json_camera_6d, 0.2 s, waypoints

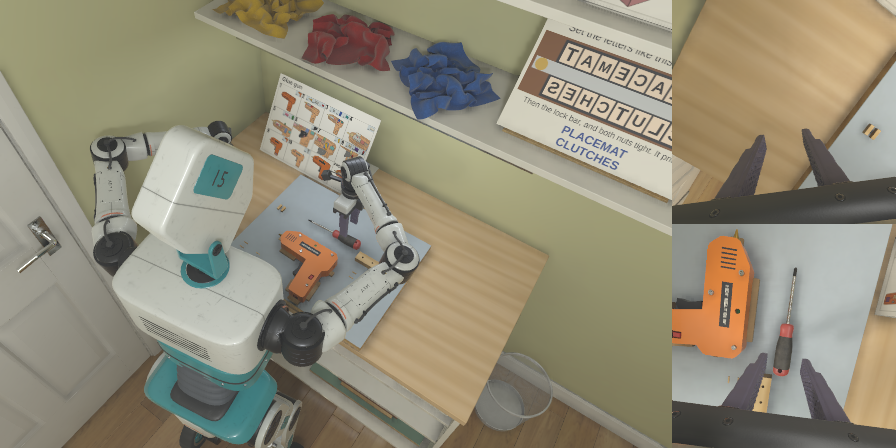R 41 7 1547, -4 61 79, 56 -65 52, 51. L -350 -105 1636, -4 60 80, 99 -8 11, 55. Base. Camera 1342, 4 -61 -79
{"right": {"position": [0.041, 0.007, 1.547], "rotation": [-0.831, -0.463, 0.310, 0.555, -0.647, 0.522], "gripper": 0.051}, "left": {"position": [-0.350, -0.105, 1.636], "rotation": [-0.129, -0.792, 0.596, 0.991, -0.078, 0.111], "gripper": 0.055}, "base": [0.000, 0.000, 0.000]}

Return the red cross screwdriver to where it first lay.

{"done": true}
